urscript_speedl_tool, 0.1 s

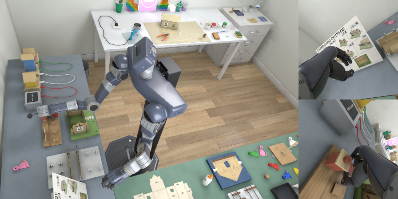R -462 1390 987, 24 97 8, -33 0 94, 22, tips 17 21 107, 17 71 108, 6 44 69, -10 40 61, -22 40 55. L -16 1216 460, -30 94 -16, 82 34 45, 18, tips 15 -30 125, 23 -63 125, 6 -63 126, -9 -40 65, -22 -39 60. Base. Camera 2147, 13 74 66, 99 -17 0

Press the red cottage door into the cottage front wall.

speedl(in_tool([0.000, 0.000, 0.000, 0.00, 0.00, 0.00]), a=5) # right
rq_move(237) # right
set_thumb([0.000, 0.000, 0.000]) # right
set_index([0.000, 0.000, 0.000]) # right
set_middle([0.000, 0.000, -0.010]) # right
set_ring([0.000, 0.000, 0.000]) # right
set_little([0.000, 0.000, 0.000]) # right
speedl(in_tool([0.000, 0.000, 0.000, 0.00, 0.00, 0.00]), a=5) # left
rq_move(205) # left
set_thumb([0.000, 0.000, 0.000]) # left
set_index([0.000, 0.000, 0.000]) # left
set_middle([0.000, 0.000, 0.000]) # left
set_ring([0.000, 0.000, 0.000]) # left
set_little([0.000, 0.000, 0.000]) # left
set_base([0.000, 0.000, 0.00])
